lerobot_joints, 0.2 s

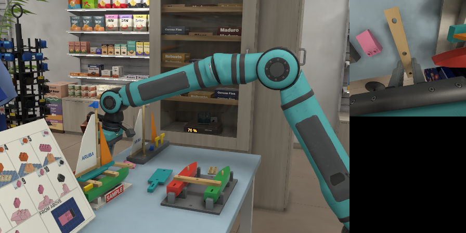R joints 7 25 84 0 61 0, 922 -107 804, 17 -2 -98, 12 99 0, 19. Base. Camera 432 1148 1258, 19 -96 -21, -98 -19 1
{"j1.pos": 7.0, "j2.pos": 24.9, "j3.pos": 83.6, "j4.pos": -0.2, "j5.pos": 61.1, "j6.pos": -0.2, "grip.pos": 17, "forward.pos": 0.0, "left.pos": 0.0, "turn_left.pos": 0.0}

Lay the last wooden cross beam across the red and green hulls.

{"j1.pos": 7.0, "j2.pos": 24.7, "j3.pos": 83.1, "j4.pos": -0.1, "j5.pos": 61.9, "j6.pos": -0.3, "grip.pos": 0, "forward.pos": 0.0, "left.pos": 0.0, "turn_left.pos": 0.0}
